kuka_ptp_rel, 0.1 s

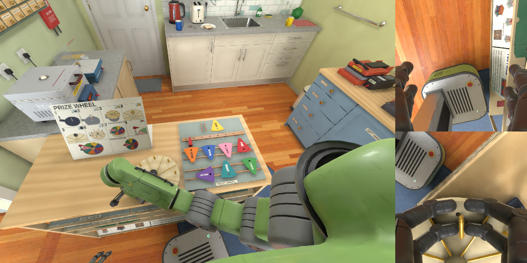R joints -50 4 40 61 133 131 142, 380 179 885, 1 0 -100, 77 64 1, 8, tips 18 -13 130, 18 12 130, -18 11 131, -18 -11 131. L joints 69 -14 -8 104 151 96 -115, 164 427 685, 0 0 -100, 95 -30 0, 126, tips 18 74 147, 18 -74 147, -18 -74 147, -18 74 147. Torso joints 770. Base. Head -20 52. Camera 102 11 1613, 58 -23 -79, -34 -94 2

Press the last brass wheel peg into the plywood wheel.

R: GRIP(1.2)
R: SET_thumb({thumb_x 0.0, thumb_y 1.1, thumb_z 0.1})
R: SET_index({index_x 0.0, index_y -1.3, index_z 0.0})
R: SET_middle({middle_x 0.0, middle_y -1.3, middle_z 0.1})
R: SET_ring({ring_x 0.0, ring_y 1.3, ring_z 0.0})
